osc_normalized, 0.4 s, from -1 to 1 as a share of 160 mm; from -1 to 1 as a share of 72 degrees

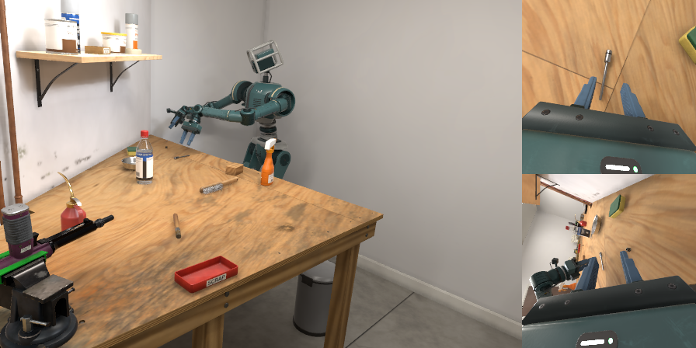R 568 -246 130, 70 64 -30, 20 -58 -79, 40. L 634 81 86, 49 19 -85, 37 -93 1, 44. Base. Camera 1719 2260 636, -58 -76 -28, -81 58 8

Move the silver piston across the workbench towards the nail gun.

[0.162, 0.292, -0.278, -0.377, -0.082, 0.193, 0.27, 0.000, 0.000, 0.000, 0.000, 0.000, 0.000, 0.19, 0.000, 0.000, 0.000]
